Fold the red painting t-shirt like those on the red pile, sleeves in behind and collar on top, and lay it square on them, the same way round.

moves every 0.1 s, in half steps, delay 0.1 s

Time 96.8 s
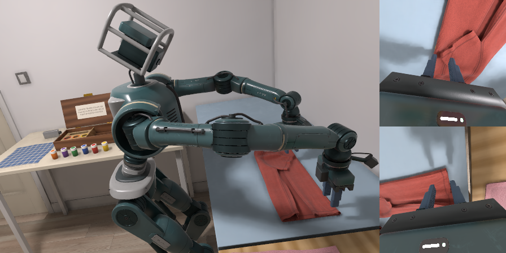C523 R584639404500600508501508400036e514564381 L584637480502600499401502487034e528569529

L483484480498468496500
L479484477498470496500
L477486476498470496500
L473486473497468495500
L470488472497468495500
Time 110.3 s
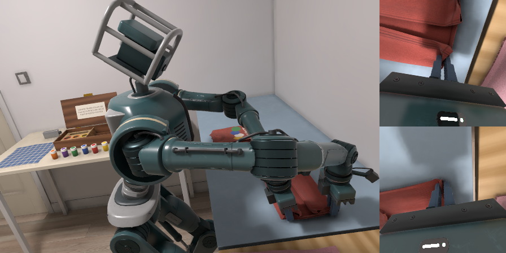C523 R586651405501600509500509400008e530566358 L555649403523597508500509400009e529576470

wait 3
R502502499500500500505 L502502499500500500504
hold
R500502500500500500503 L500502500
L498502501500500500497
hold
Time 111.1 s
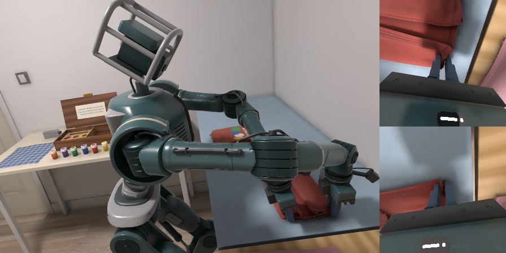C523 R586651405501600509500509400013e530566357 L555648403523597509500509400013e529575470

R500502500500500500497 L500502500
R500502500500500500497
R500502500500500500497
hold
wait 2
R502504499500500500495 L500504500500500500495
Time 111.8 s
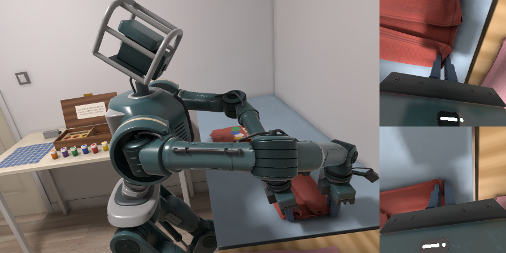C523 R586651405501600509500509400010e530566357 L555648403523597509500509400010e529575470

R502506499500500500495 L500506500500500500495
L500506500500500500495
hold
L499506498
R499508498498500501490
L500506500499500503490
hold
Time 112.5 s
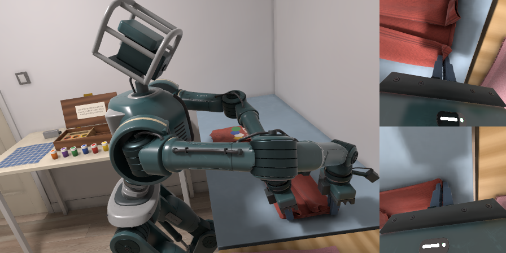C523 R586651405501600509500509400004e530566358 L555649403524597509500509400004e529575470

hold
L499506498500500500500
hold
hold
R499504498 L500504500
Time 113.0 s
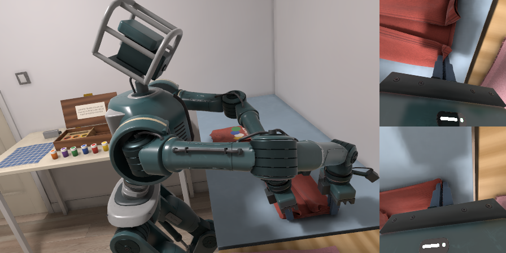C523 R586651405501600509500509400004e530566358 L555649403523597509500509400004e529576470

R499500498498500501500 L500500500
R500494500496500502500 L500492500496500502500
R501486502496500502500 L498484501
R502476504496500500500 L499478503496500500500
R500468504496500500500 L499470503494500501500
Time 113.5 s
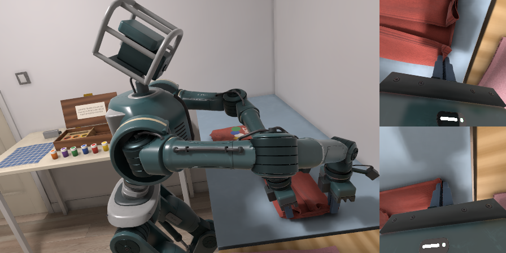C523 R586649405500600507500507400004e531565358 L555646404522597507500507400004e530574471

R499462507494500501500 L501464506494500501500
R500458509491500500500 L501460511494500501500
R500456513491500500500 L499458512491500500500
R498456514493500499500 L501458515491500500500
R500458518493500499500 L500458518491500500500
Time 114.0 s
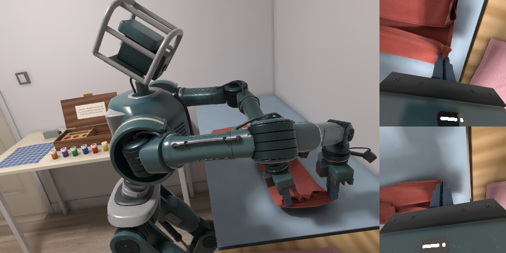C523 R586638407500600500500500400004e531559361 L555636406522597500500500400004e533569478

R501460520492500502500 L499460521492500502500
R501460524492500502500 L500462522492500502500
R500460527491500500500 L500462527491500500500
R499462530491500500500 L501462529493500499500
R500464531491500500500 L500466531493500499500
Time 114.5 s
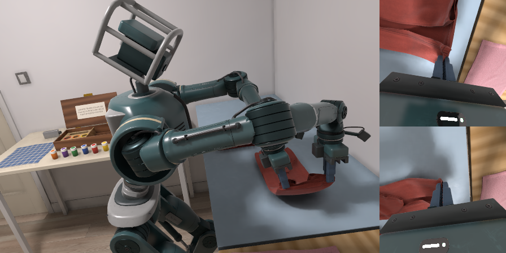C523 R586625415500600491500491400004e532551370 L555624413522597492500491400004e536561492

R500466531491500500500 L500470531492500502500
R499468534493500499500 L501470533492500502500
R500474531493500499500 L499474530494500501500
R500478527494500501500 L498480528494500501500
R500484522496500500500 L500486522496500500500
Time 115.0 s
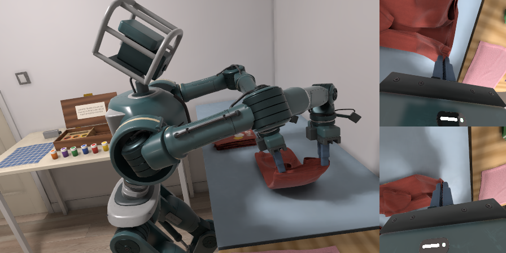C523 R586618422500599485500485401004e533548378 L555617421522596486500485401004e536559502

R500488518 L502488517496500500500
R499492512497500499500 L501492511
R501496506 L499496507
R502500504498500501500 L500498504
hold
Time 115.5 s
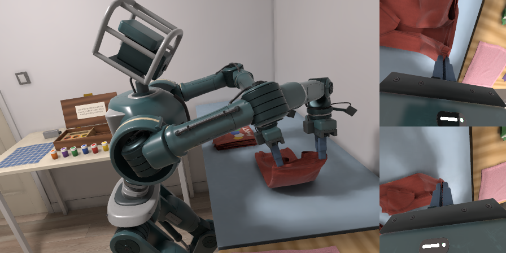C523 R586616426500598483500483402004e533547382 L555614424522596483500483402004e536558508

hold
R499500498
hold
B500503500
B500509500
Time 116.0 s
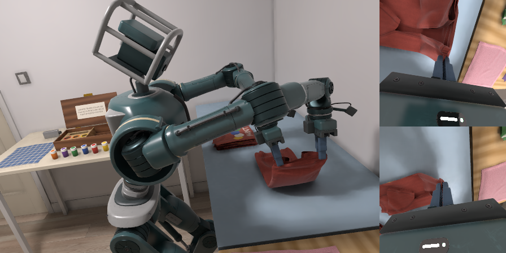C523 R586616426500598483500483402004e533547383 L555614425522596483500483401004e536558509

B500515500
B500520500
B500525500
B500529500
B500533500
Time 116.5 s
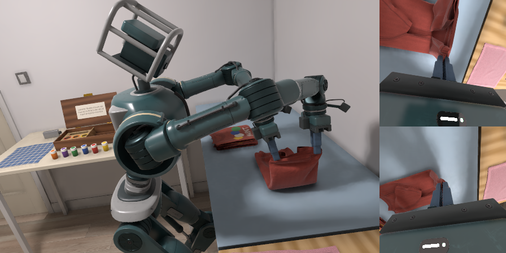C523 R586616436500598483500483402004e533547391 L555614435522596483500483401004e536558517

B500534500
B500535500
B500535500
B500534500
B500531500
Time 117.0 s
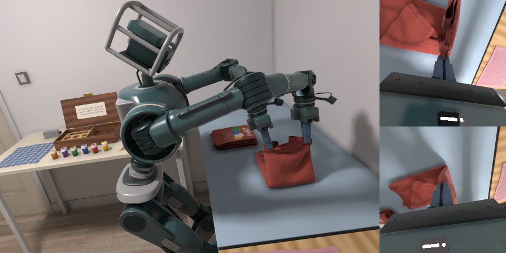C523 R586616455500598482500482402004e533547410 L555614454522596483500483401004e536558536

B500527500
B500523500
B500519500
B500513500
B500507500
